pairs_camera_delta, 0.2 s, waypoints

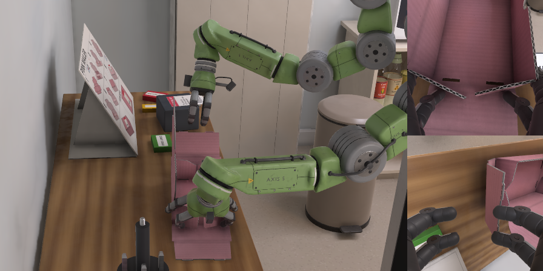R -18 -28 1765, -14 99 -7, 6 -7 -100, 41, tips 18 -28 130, 18 29 130, -18 28 131, -18 -28 131. L -2 190 1498, -11 42 90, 99 -1 12, 126, tips 20 77 146, 18 -79 145, -18 -50 148, -18 48 146. Base. Camera 866, 3 -89 -45

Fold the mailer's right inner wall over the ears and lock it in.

R: position x=-20 y=+15 z=+8 rotation rx=+1.3 ry=+0.0 rz=+0.0 grip=-2 thumb thumb_x=+0 thumb_y=+1 thumb_z=+0 index index_x=+0 index_y=-1 index_z=+0 middle middle_x=+0 middle_y=-2 middle_z=-1 ring ring_x=+0 ring_y=+2 ring_z=-1 | L: position x=+6 y=+12 z=+10 rotation rx=+0.1 ry=+1.1 rz=-0.4 grip=-1 thumb thumb_x=+0 thumb_y=-2 thumb_z=+1 index index_x=+0 index_y=+7 index_z=+3 middle middle_x=+0 middle_y=+6 middle_z=+1 ring ring_x=+0 ring_y=+1 ring_z=+1 | base forward=+0 left=+0 turn_left=+0.0
